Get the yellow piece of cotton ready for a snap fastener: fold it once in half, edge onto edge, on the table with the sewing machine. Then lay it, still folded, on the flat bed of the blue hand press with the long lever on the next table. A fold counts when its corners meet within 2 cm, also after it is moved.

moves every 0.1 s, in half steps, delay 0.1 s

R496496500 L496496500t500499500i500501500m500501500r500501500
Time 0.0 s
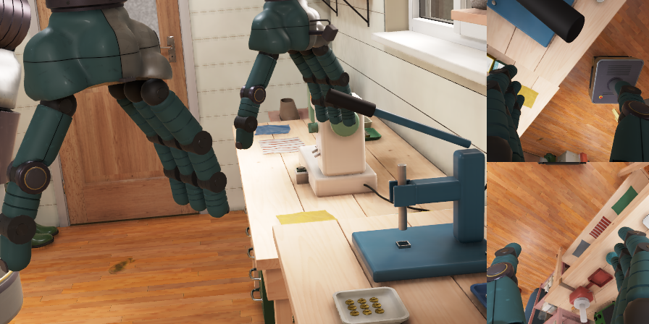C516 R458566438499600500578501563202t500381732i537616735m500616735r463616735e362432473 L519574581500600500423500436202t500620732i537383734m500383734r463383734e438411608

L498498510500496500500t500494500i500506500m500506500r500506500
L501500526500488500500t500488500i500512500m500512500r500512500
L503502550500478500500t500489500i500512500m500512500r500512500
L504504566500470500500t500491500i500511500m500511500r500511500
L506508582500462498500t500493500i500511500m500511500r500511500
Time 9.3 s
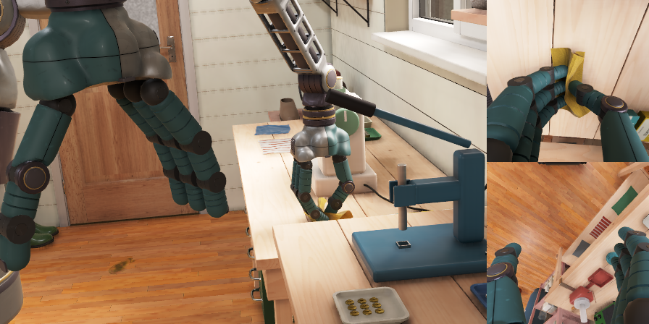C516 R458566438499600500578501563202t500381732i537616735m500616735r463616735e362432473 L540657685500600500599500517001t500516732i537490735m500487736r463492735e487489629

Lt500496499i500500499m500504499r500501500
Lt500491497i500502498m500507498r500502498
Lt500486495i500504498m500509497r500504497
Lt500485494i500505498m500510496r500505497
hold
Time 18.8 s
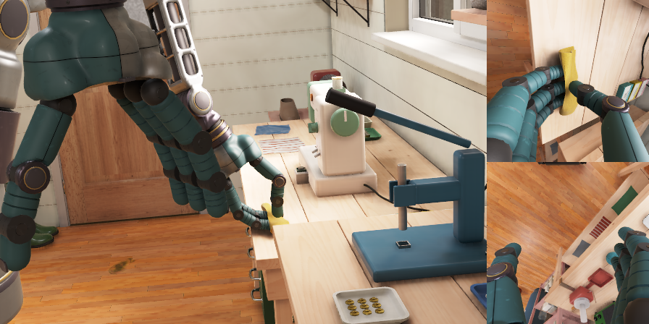C516 R458566438499600500578501563202t500381732i537616735m500616735r463616735e362433473 L505654683549587506586450511001t500517732i537482735m500488734r463482735e431473695

L496498498499500532500
L492498498497500534500
L492496502497498534500
L492496504499498532500
R496496500 L498494500499500528500
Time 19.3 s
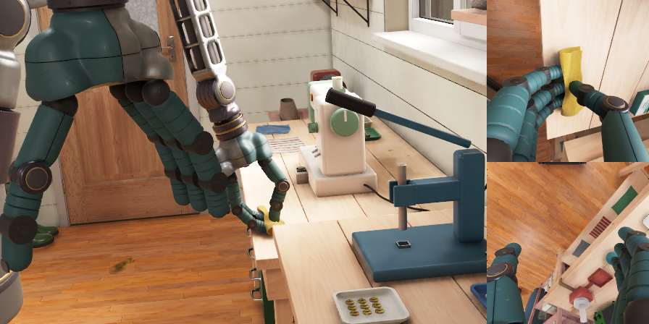C516 R458566438499600500578501563202t500381732i537616735m500616735r463616735e362432473 L503656683527596502595473512001t500517732i537482735m500488734r463482735e447465679

L498494500501500524500
L498496502502500518500
L498496502502500510500
hold
L498496502
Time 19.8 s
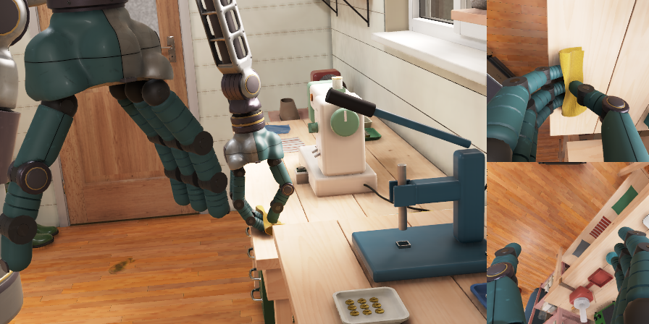C516 R458567438499600500578501563202t500381732i537616735m500616735r463616735e362432473 L502656683510599500599490513001t500517732i537482735m500488734r463482735e460463664

hold
L496498498t500505500i500499500m500492501r500499500
R496496500 L492498498500500504500t500513500i500494500m500485501r500493500e519506478
R496496500 L488496498500500508500t500519500i500488500m500479501r500488500e523506471
L488494498500500508500t500518500i500484500m500482500r500484500e521506473
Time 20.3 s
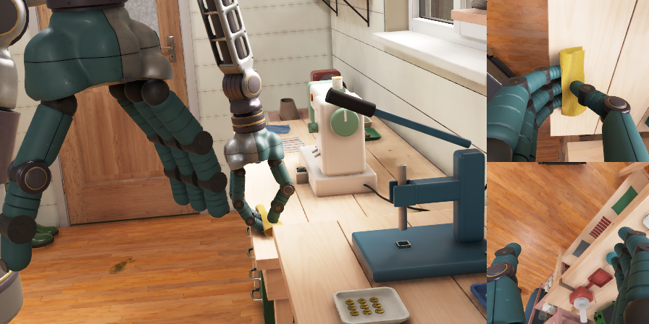C516 R458566438499600500578501563202t500381732i537616735m500616735r463616735e362433473 L501656683509600501599491512011t500521732i537480735m500482734r463481735e462464662

L484496500500500506500t500514500i500486500m500487500r500486500e516506482
L484496500500500504500i500491500
L486496498500500504500m500497500
L486496498500500506500t500501500
L486496498498500506500
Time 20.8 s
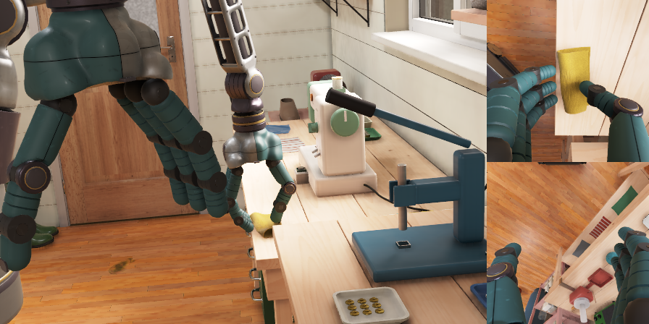C516 R458566438499600500578501563202t500381732i537616735m500616735r463616735e362432473 L498656683504600501599496513050t500540732i537463735m500462735r463463735e464463659

L488496498
L492494502
R496496502 L496488500
L500480500
L504472500500502500500
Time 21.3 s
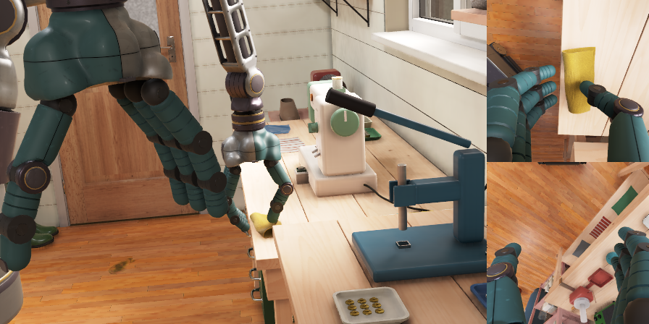C516 R458566438499600500578501563202t500381732i537616735m500616735r463616735e362432473 L496655683501600500599499513050t500541732i537462735m500462735r463463735e465463657

L508466502
L514460504500504502500
L520458504500506502500
L520464504500508502500
L518472504500506502500
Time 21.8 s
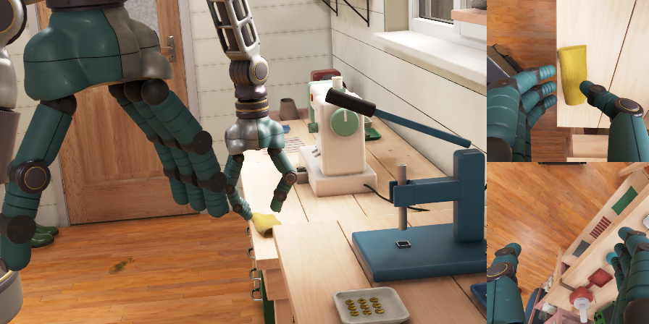C516 R458566438499600500578501563202t500381732i537616735m500616735r463616735e362432473 L500647683501600500600500510050t500541732i537462735m500462735r463463735e464457654

L516478504500504502500
L510484502500504500500
hold
L498494500
hold
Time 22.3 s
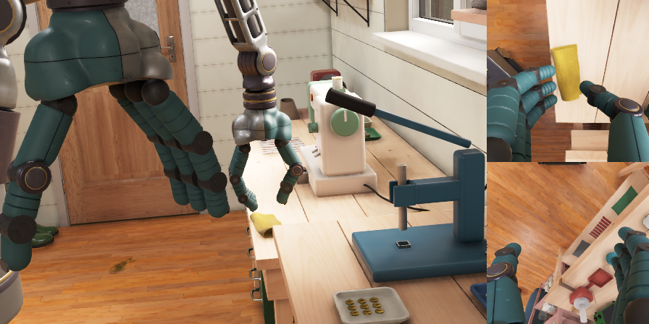C516 R458566438499600500578501563202t500381732i537616735m500616735r463616735e362432473 L503643684499600500600501505050t500541732i537462735m500462735r463463735e464455651

hold
L500504500500496500500
L504514500500490500500
L508526498500484500500
L510532498500482500500e520538502
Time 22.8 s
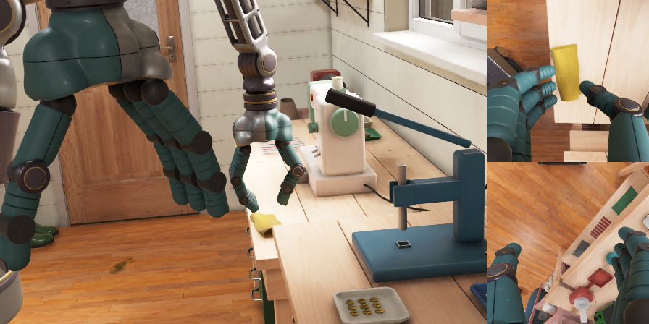C516 R458566438499600500578501563202t500381732i537616735m500616735r463616735e362432473 L504644683499600500600501508050t500541732i537462735m500462735r463463735e465457651

L508534496500486500500
L506528498500490498500
L504522498500494498500
L502516502
L504508504
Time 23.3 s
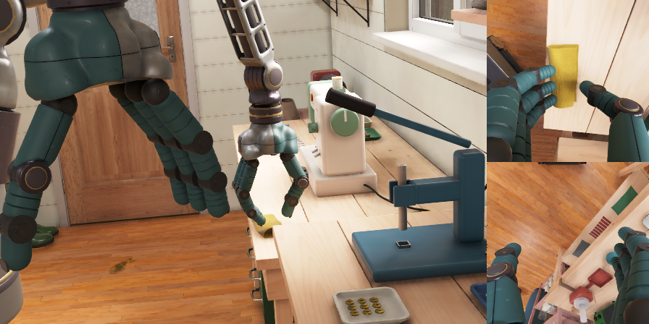C516 R458566438499600500578501563202t500381732i537616735m500616735r463616735e362432473 L506653683499600499598501520050t500541732i537462735m500462735r463463735e469465652

L504502508
L506498510
L506498512
L508496510
L508494510
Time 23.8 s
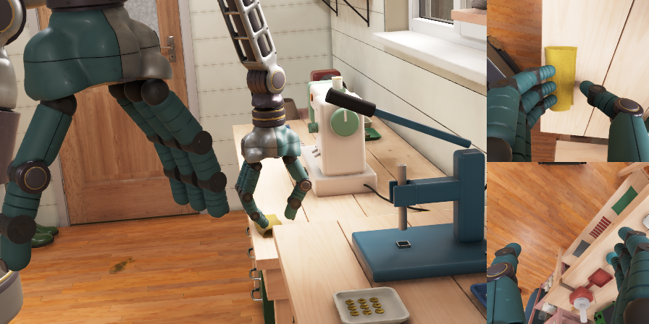C516 R458566438499600500578501563202t500381732i537616735m500616735r463616735e362432473 L508654685499600499598501520050t500541732i537462735m500462735r463463735e470467653

L504490506
L500484504
L498472500
L494462498
L486456496500498500500
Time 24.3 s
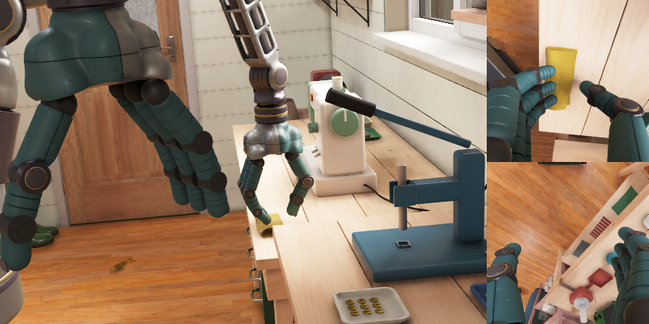C516 R458566438499600500578501563202t500381732i537616735m500616735r463616735e362432473 L510652686500600499598501520050t500541732i537462735m500462735r463463735e469466652

L480456496
L478464497
L480476496
L484490498
hold
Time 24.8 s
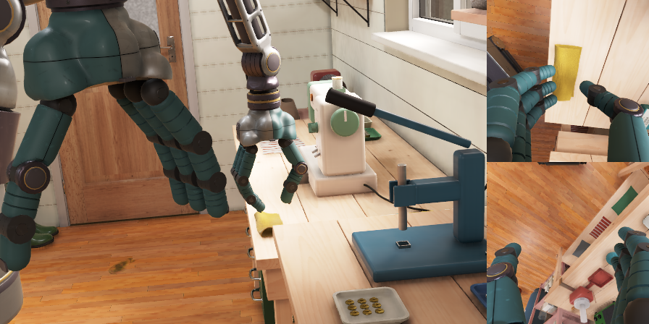C516 R458566438499600500578501563202t500381732i537616735m500616735r463616735e362432473 L506643685500600500598500521050t500541732i537462735m500462735r463463735e466457651

hold
L498496500
hold
L500498494
L502504486
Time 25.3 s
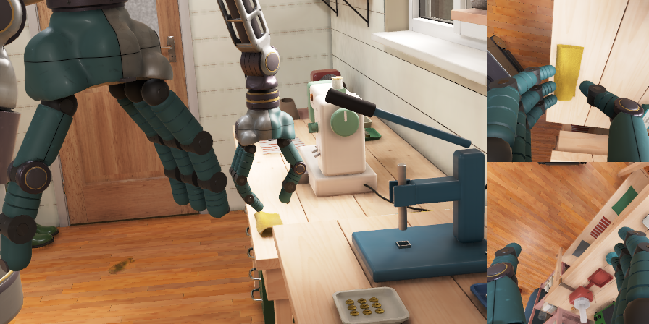C516 R458566438499600500578501563202t500381732i537616735m500616735r463616735e362432473 L505643685499600499598501521050t500541732i537462735m500462735r463463735e466457651

L501512476
L501518472
L501524470
L501526474e518526492
L502524480e516526496
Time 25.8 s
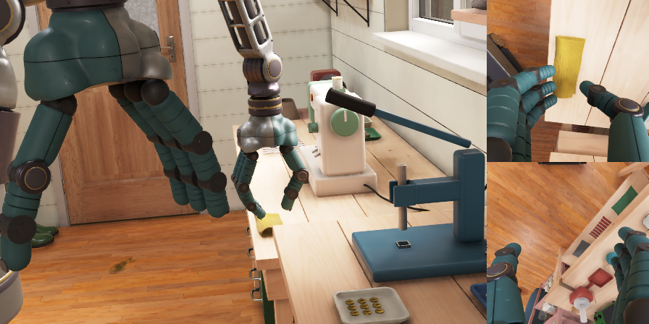C516 R458566438499600500578501563202t500381732i537616735m500616735r463616735e362432473 L506647679499600499598501521050t500541732i537462735m500462735r463463735e468460648

L502522488e514524498
L502518496e512524502
L504516500e510524504
L506512504e508522504
L504512502e508520502
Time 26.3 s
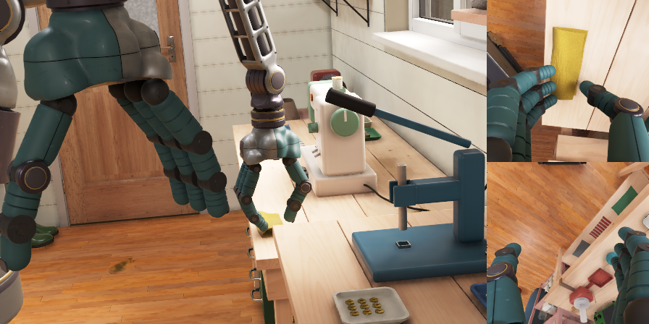C516 R458566438499600500578501563202t500381732i537616735m500616735r463616735e362432473 L508654676499600499598501521050t500541732i537462735m500462735r463463735e471465648

L502510500e508518500
L500506500e508516500
L500504500e506512500
L498502502e504510500
Le504510498
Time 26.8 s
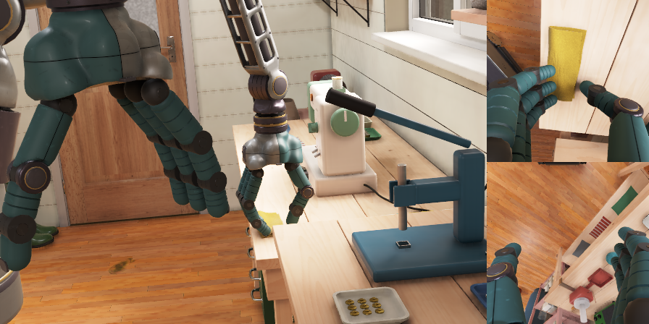C516 R458566438499600500578501563202t500381732i537616735m500616735r463616735e362432473 L509657677499600499598501521050t500541732i537462735m500462735r463462735e472468649

hold
hold
hold
L498494500
L498486500
L498474502
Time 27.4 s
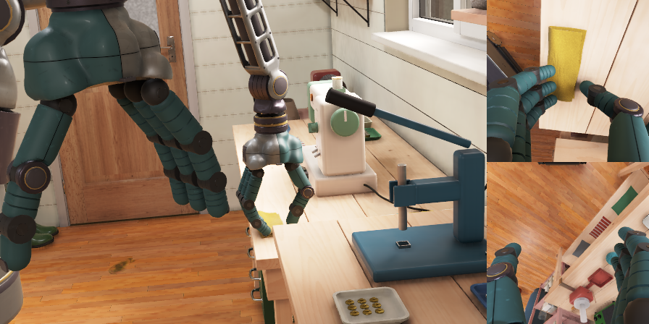C516 R458566438499600500578501563202t500381732i537616735m500616735r463616735e362433473 L509657677499600499598501521050t500541732i537462735m500462735r463462735e472468649

L496464506
L490454512
L484452518
L483454526e480474512
L481464528
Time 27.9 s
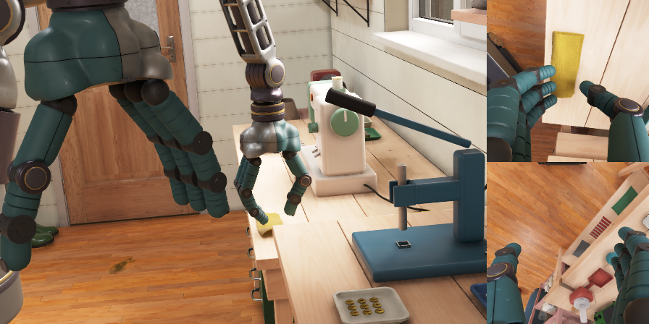C516 R458566438499600500578501563202t500381732i537616735m500616735r463616735e362433473 L508648679500600500598500521050t500541732i537462735m500462735r463462735e469460648

L481478524
L484490516
L492494508
hold
hold
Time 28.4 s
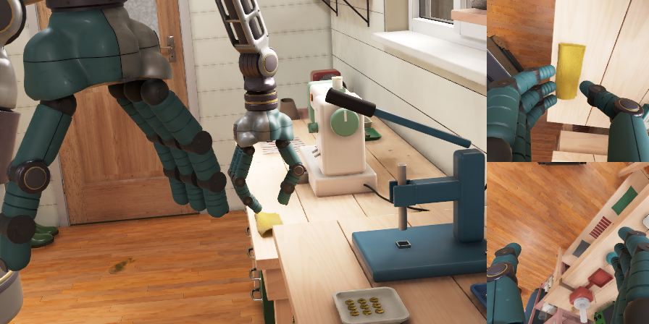C516 R458566438499600500578501563202t500381732i537616735m500616735r463616735e362433473 L504644684500600499598500521050t500541732i537462735m500462735r463462735e465457651

hold
R496496500 L490504500502504494500t500503500i500497500m500497500r500497500
L484514500504506488500
L472524501504508482500
L470530501501510478500
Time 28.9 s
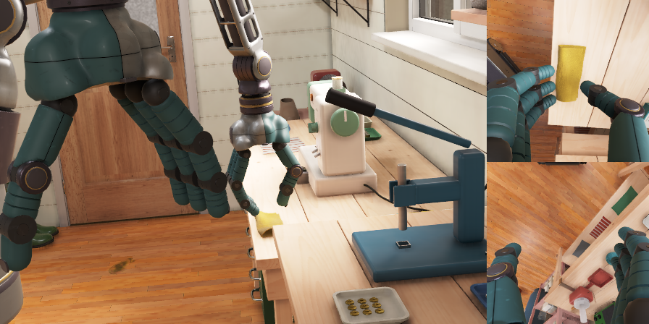C516 R458566438499600500578501563202t500381732i537616735m500616735r463616735e362432473 L503646684504600501598495518055t500543732i537460735m500460735r463460735e464456653

L468534503501510478500
L470534503502508480500
L476532501500508482500
L482530498498506484500
L488524500498504488500
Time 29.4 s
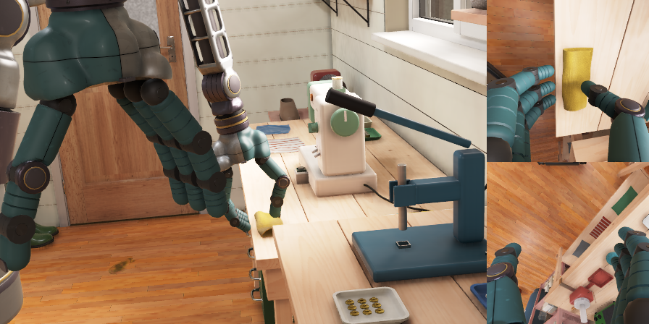C516 R458566438499600500578501563202t500381732i537616735m500616735r463616735e362433473 L497655684521598503597479509056t500543732i537460735m500459735r463459735e452461673

L492518500498502492500
L496512500
L496510500
L496506500
L496502502
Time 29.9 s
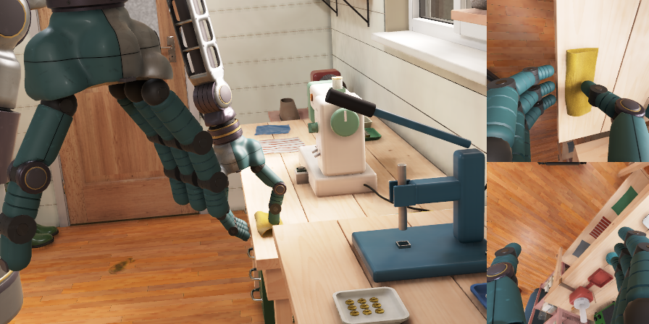C516 R458566438499600500578501563202t500381732i537616735m500616735r463616735e362433473 L496660684525597502596475508056t500543732i537460735m500459735r463459735e445467682

hold
L496500500500500500500
hold
hold
L490504500500500494500t500495500i500505500m500505500r500505500
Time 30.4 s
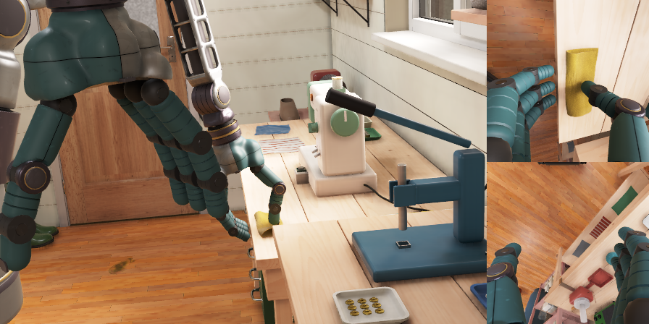C516 R458566438499600500578501563202t500381732i537616735m500616735r463616735e362433473 L496660684526597502596474508056t500544732i537460735m500459735r463459735e444468684

L484506498502500486500
L480508500501500478500t500499500i500505500m500505500r500505500
R496496502 L480508498499500476500i500505500m500505500r500505500
L482508498499500472500i500505500m500505500r500505500
L484506498499500470500i500505500m500505500r500505500e390572579
